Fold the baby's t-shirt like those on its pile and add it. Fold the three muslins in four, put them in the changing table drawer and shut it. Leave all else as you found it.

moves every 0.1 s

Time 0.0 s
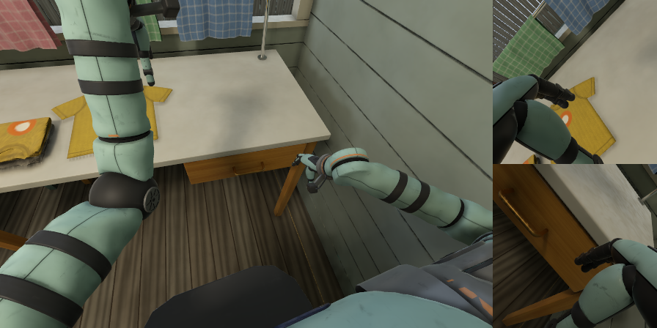C554 R550631335500600500468500595080t513490603i518589604m503590605e620585272 L455554349500600500532500405081t513510603i518411604m503411605e458570286 E481548

R499498499 L499498498
E510494
E535480
E568461
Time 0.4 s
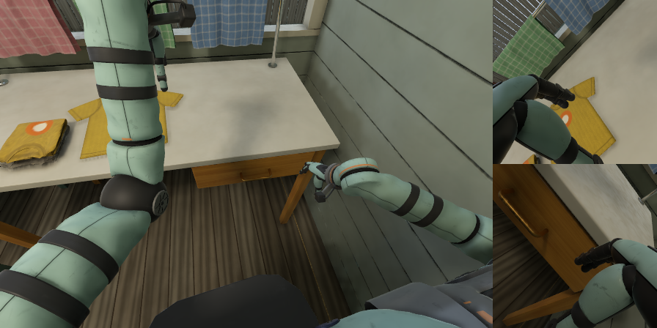C553 R555631332500600500472500596080t513490603i518589604m503590605e622586266 L460554351500600500528500404081t513510603i518411604m503411605e460571287 E484546

E594446
E604440
E594446
E565462
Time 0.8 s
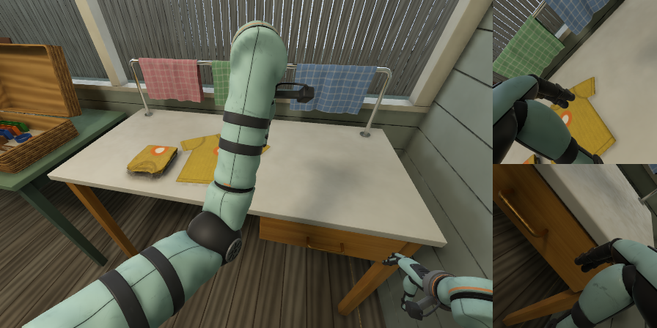C540 R590635299500600500513500599080t513490603i518589604m503590605e626590212 L511559354500600500487500401081t513510603i518411604m503411605e486575296 E507533

L499499499
hold
hold
hold
hold
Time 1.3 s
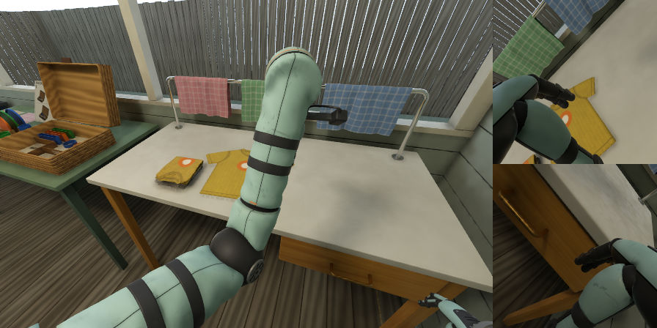C535 R598637287500600500524500597080t513490603i518589604m503590605e623592196 L526561351500600500476500403081t513510603i518411604m503411605e494577296 E514529

hold
R499489499500498500500
R499478499500496500500
R498468500500495500500t500505501i500497501m500498500
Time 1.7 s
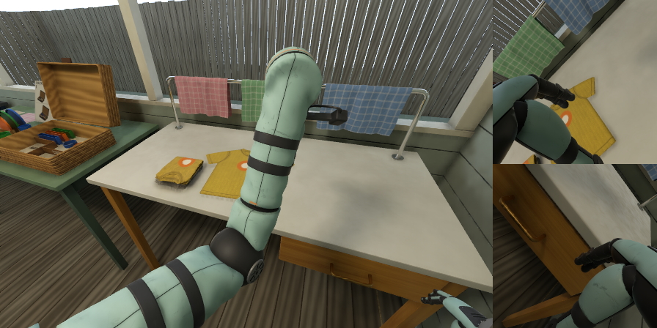C535 R598633287500600500521500598080t513490603i518589604m503590605e625588197 L526561351500600500476500403081t513510603i518411604m503411605e494577296 E514529

R497461501500493500500t500502501i500498501
R496458502500491499500t500506502i500495502m500496501
R495458503500490500500t500501500i500498500m500498500
R495463503500489500500t500504501i500499500m500499500
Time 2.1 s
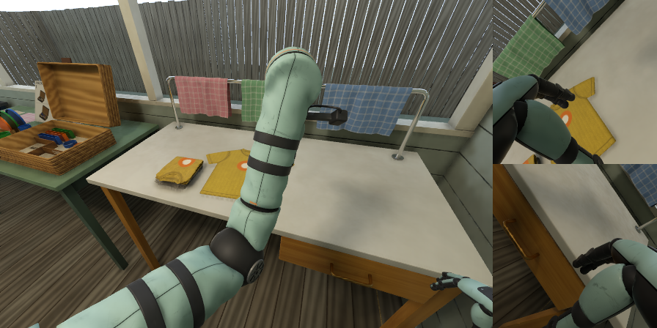C535 R597616288500600500509500600078t513495605i518584606m503586606e631574200 L526561351500600500476500403081t513510603i518411604m503411605e494577296 E514529

R494469505500488500500t500508501i500497501m500498500
R492473509500488500500t500501500i500499500m500501500
R489476515500488500500t500506501i500495501m500498500e504494520
R486478522500487500500t500498499i500501499e502502530
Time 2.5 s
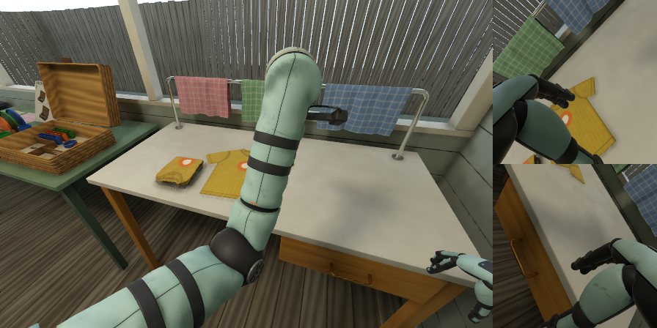C535 R594604293501600500491500600071t513499605i518580607m503586606e633566206 L526560351500600500476500403081t513510603i518411604m503411605e494577296 E514529

R483479528500486500500t500500499i500502498m500496499e500507539
R480481533500486501500t500499499i500504498m500496500
R478484537501485501500t500502499i500500498m500495500
R478487539501485500500t500504500i500502499m500498500
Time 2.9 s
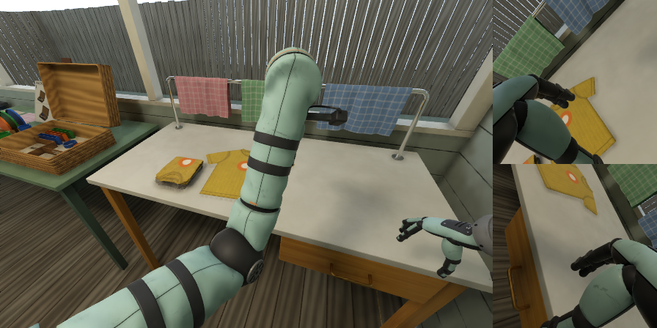C535 R585596309500600499466500594066t513500604i517579607m503580605e632570225 L526561351500600500476500403081t513510603i518411604m503411605e494577296 E514529

R478490538501487500500t500513501i500498500m500495500
R481493532501489500500t500501500i500501499m500497500
R486496524501492500500i500499499
R492498512501496500500
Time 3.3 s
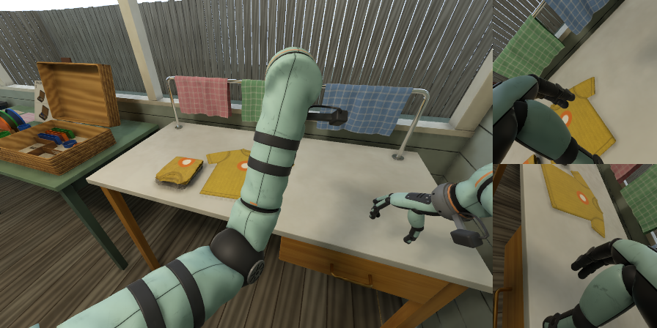C535 R578594322500600499452501588061t513504605i518579606m504577605e626573242 L526561351500600500476500403081t513510603i518411604m503411605e494577296 E514529

Rt500499500i500499500
Rt500499500i500498500
R499498499
hold
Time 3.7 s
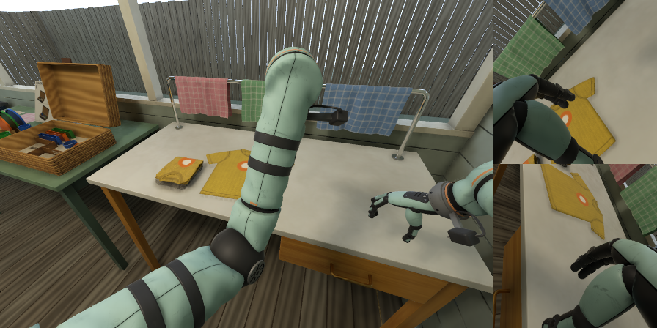C535 R578594323500600500452500588062t513503605i517577605m504577605e626573244 L526561351500600500476500403081t513510603i518411604m503411605e494577296 E514529

L500495500502503499500
L505486499507509497500
L511476495513518496500e480498519
L518471488518529497500e468497526
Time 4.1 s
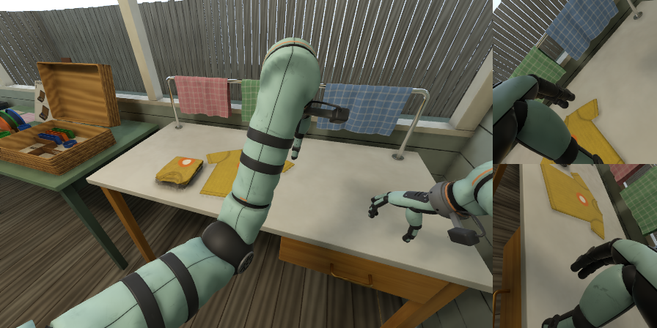C535 R578594322500600500452500588062t513503605i517577605m504577605e626573243 L529555351504599511462511408081t513510603i518411604m503411605e490576300 E514529

L524475476521539500500e458496530
L526491460521547504500e449495532
L523517445516553510500e441494530
L512544435509555516500e437491525
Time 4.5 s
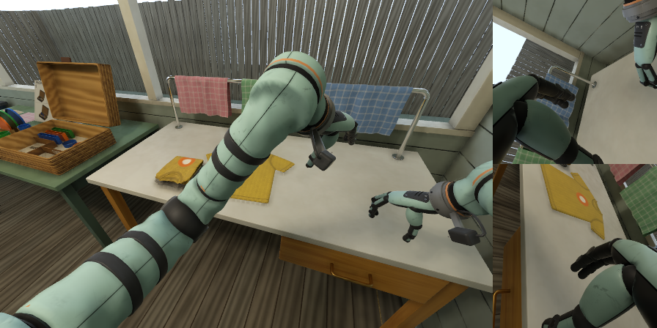C535 R578594322500600500452500588062t513503605i517577605m504577605e626573243 L542555332513593535408524468081t513510603i518411604m503411605e469574313 E514529

L495565431499552518500e436490518
L477575432489545517500e438490511
L464570439483536515500e443490505
L460555450480525512500e454491501
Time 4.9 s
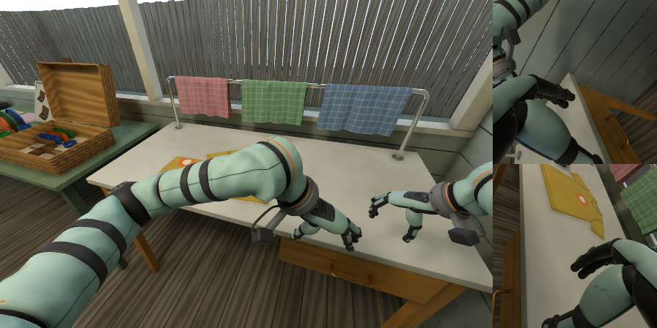C535 R578594323500600500452500588062t513503605i517577605m504577605e626573243 L531586304506599515404501526081t513510603i518411604m503411605e443569318 E514529

L466538463482516509500e466493499
L478521478488509505500e480496499
L491507490494503502500e492498499
hold
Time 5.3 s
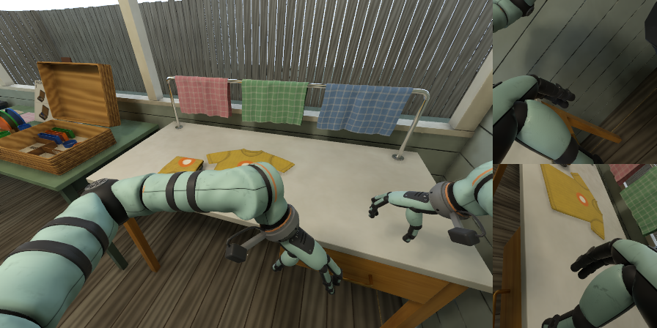C535 R578594323500600500452500588062t513503605i517577605m504577605e626573243 L524594295500600501407500536081t513510603i518411604m503411605e433567318 E514529

hold
L499499499
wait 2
L498498499
L498497498
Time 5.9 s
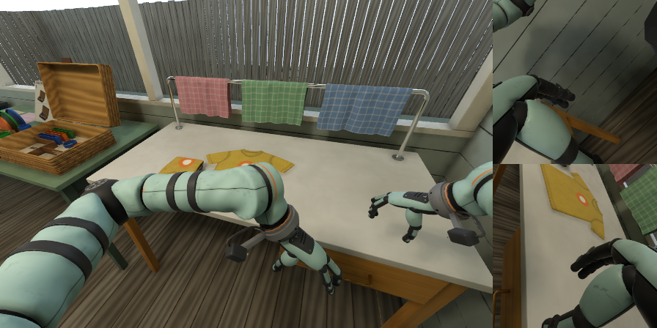C535 R578594323500600500452500588062t513503605i517577605m504577605e626573243 L524594296500600500407500536081t513510603i518411604m503411605e433567318 E514529

hold
hold
hold
E496508
E484530
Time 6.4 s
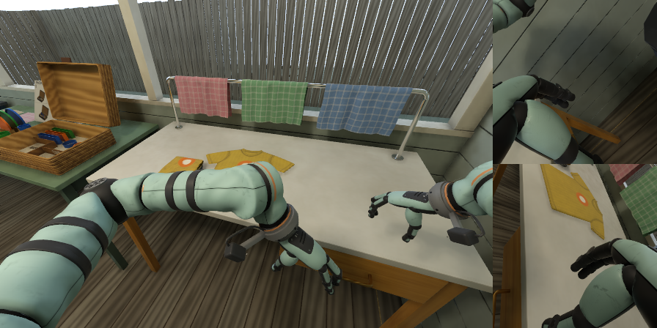C536 R578594323500600500452500588062t513503605i517577605m504577605e626573244 L523594295500600500407500536081t513510603i518411604m503411605e433567318 E514529

E467560
E454583
E451588
L499499499 E461571
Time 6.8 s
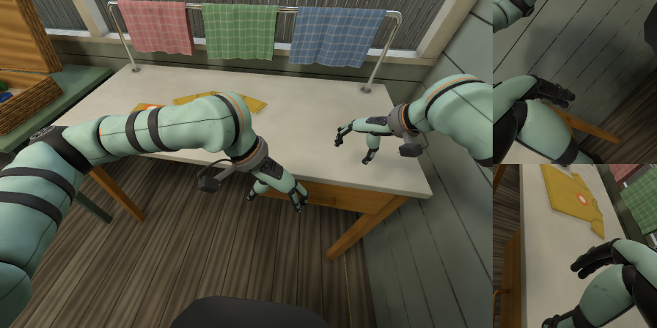C550 R564589336500600500441500580062t513503605i517577605m504577605e623568264 L514589301500600500403500523081t513510603i518411604m503411605e421562311 E506543

hold
hold
hold
hold
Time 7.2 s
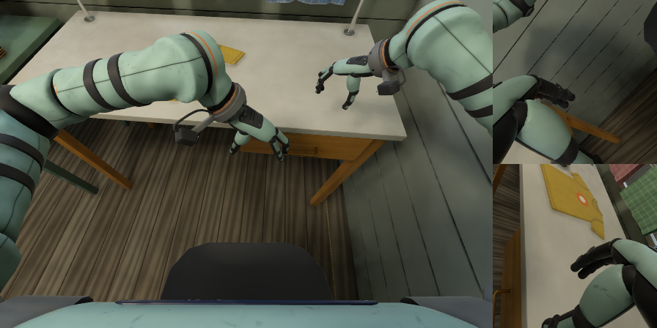C561 R553586345500600500432500574062t513503605i517577605m504577605e619565279 L506586305500600500401500513081t513510603i518411604m503411605e413559305 E500554

hold
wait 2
B502500501
B508500505
B518501510
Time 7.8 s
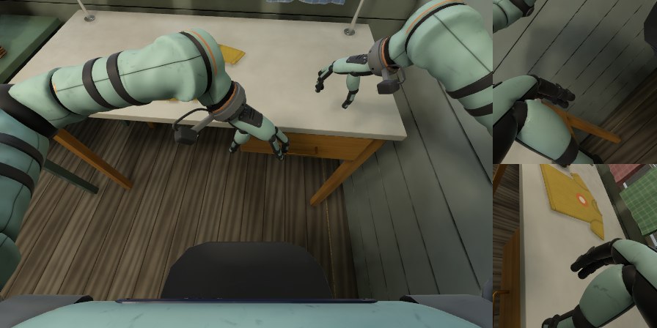C561 R553585345500600501432500574062t513503605i517577605m504577605e619565281 L506586306500600501401500513081t513510603i518411604m503411605e413559306 E500554

B529502516
L498500504499500500500 B538503521
B546503526
B552503529
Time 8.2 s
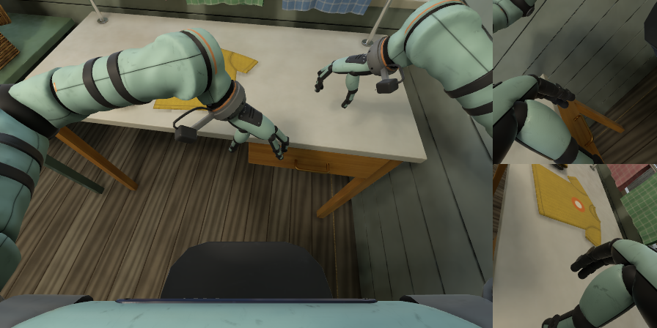C561 R553586346500600500432500574062t513503605i517577605m504577605e617565285 L506586306500600500401500513081t513510603i518411604m503411605e412559308 E500554

L499499499 B556504532
B559505533
B560505534
B560505534
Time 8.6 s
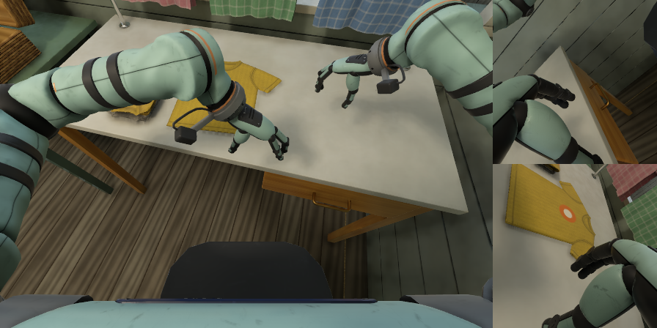C561 R553586345500600500432500574062t513503605i517577605m504577605e617565285 L506586305500600500401500513081t513510603i518411604m503411605e411559308 E500554

B557504533
B553504530
B547503527
B540503522
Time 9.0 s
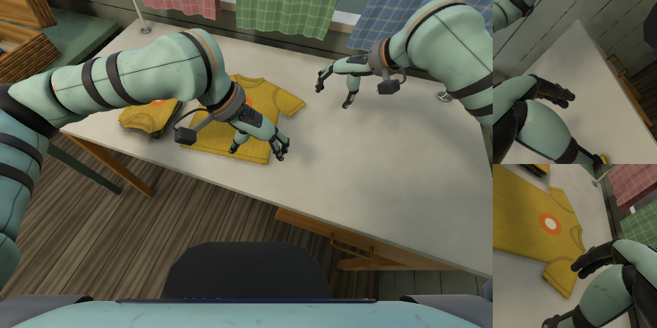C562 R553586344500600500432500574062t513503605i517577605m504577605e618565282 L506586305500600500401500513081t513510603i518411604m503411605e412558306 E500554

B531502517
B522501512
B511500507
hold
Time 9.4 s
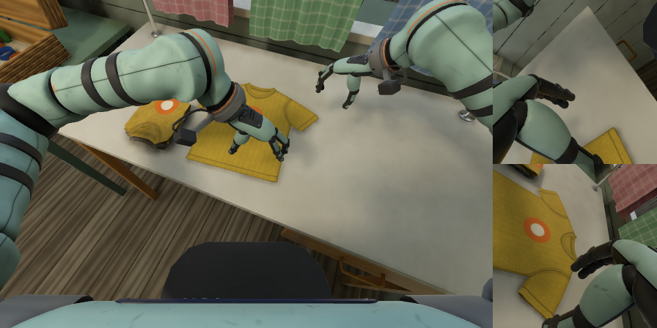C562 R553586344500600500432500574062t513503605i517577605m504577605e619565277 L506586304500600500401500513081t513510603i518411604m503411605e413558303 E500554

hold
hold
hold
hold
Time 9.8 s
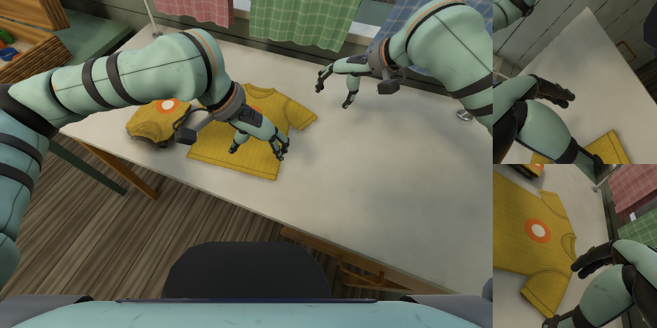C561 R553586345500600500432500574062t513503605i517577605m504577605e619565280 L506586305500600500401500513081t513510603i518411604m503411605e413559306 E500554

hold
hold
hold
R499500502 L502501500500501500500
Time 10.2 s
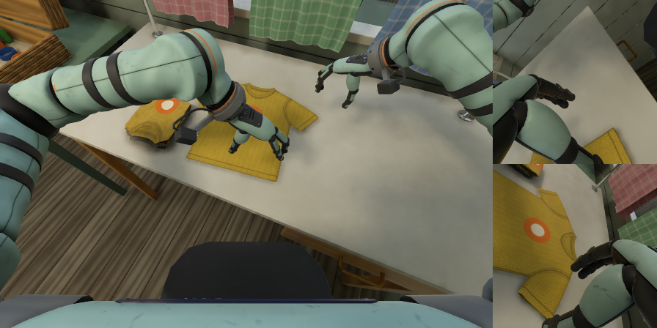C561 R553586345500600500432500574062t513503605i517577605m504577605e619565279 L506586305500600500401500513081t513510603i518411604m503411605e413559305 E500554

R499504508500501500500t500501500i500498500m500498500 L505505503500502500500t500494501i500504501m500502500
R498509514t500505500 L507509506500502500500t500498501i500502501
R498512517500501500500t500502500m500498500 L508512507500503500500t500495501i500506501m500505500
R498515517t500504500i500498500m500498500 L509515507500503500500t500496500i500505500m500505500
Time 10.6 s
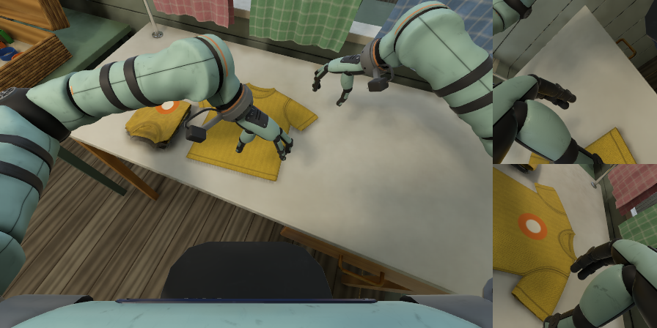C561 R552590351500600500433500574057t513505605i517575605m504575605e615568282 L510590308500600499401500517080t513507604i518415605m503413605e417562306 E500554

R498517517501501500500t500511500i500493500m500495500 L509518506501503500500t500494500i500505500m500505500
R499519515501502500500t500501500i501500500m500499500 L509520505501503499500t500495500i500504500m500505500
R499521513t500506500i500496500m500497500 L508521505t500495500i500505500m500505500
R498523511t500497500i500499500m500499500 L507522505500501500500t500495500m500505500
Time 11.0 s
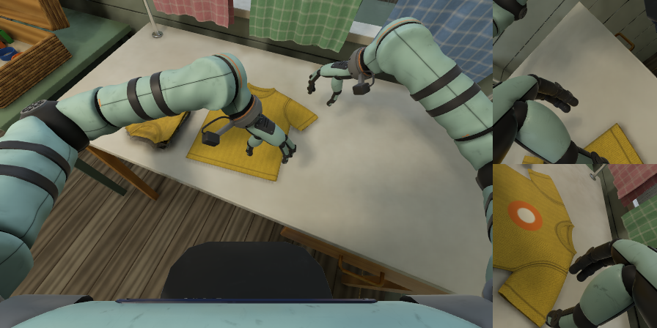C561 R552599358500600500435500576049t513510605i518572606m504572605e611573285 L514599311500600500402500520066t513500604i518422606m504420605e421568305 E500554

R498524510t500499500m500497500 L506524504t500495500i500504500m500505500
R499525509i500499500 L505525503501501500500t500495500i500505500m500505500
R499525507t500501500i500498500m500497500 L504526502t500495500m500505500
R499526504t500504500i500497500m500499500 L503527501t500495500i500504500m500505500
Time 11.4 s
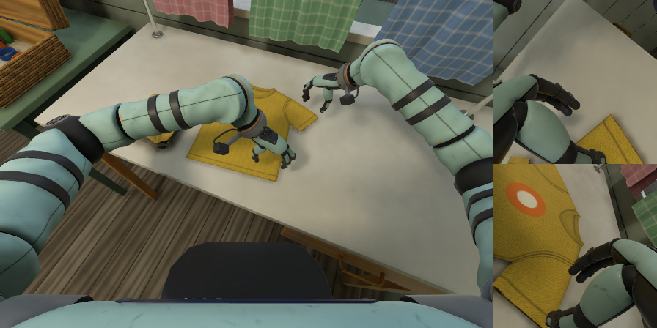C561 R552611362500600500435500576047t513510605i518569606m504569605e607579285 L516611313500600500402500522055t513494604i518427605m504426605e424575303 E500554

R499526503t500501500i500498500m500498500 L501527501t500495500i500505500m500505500
R499522502t500503500i500498500 L501522500m500505500
R499516501t500499500i500500499m500499500 L501516500t500491500i500505500m500503500
R499508500i500500499 L500508500t500499500i500501500
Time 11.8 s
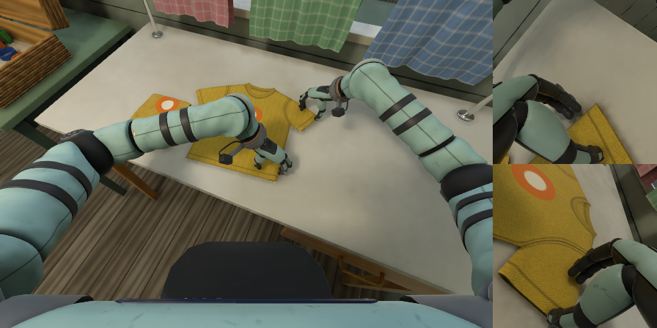C561 R552621364500600500435500576042t513512605i518567605m504568605e604584284 L517622313500600500402500522043t513488605i518433605m504431605e426581300 E500554

Ri500501500 L499501499m500501500e501505497
hold
hold
hold
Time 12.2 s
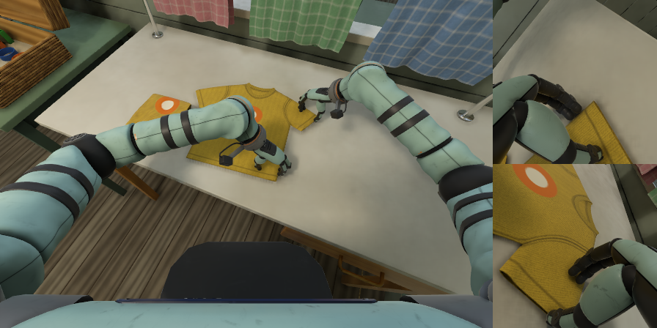C561 R552622364500600500435500576044t513511605i518568605m504568605e604584284 L517622314500600500402500522044t513489604i518433605m504432605e426583300 E500554

hold
R499497499
R499496498
hold
hold
R499498499
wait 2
